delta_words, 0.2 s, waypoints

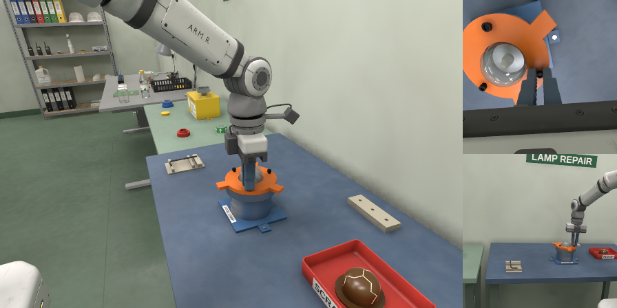R 24 308 510, -1 100 0, 20 0 -98, 8. Camera 419, -2 42 91, 100 4 0

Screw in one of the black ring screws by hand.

R down 1 cw 32 close 8
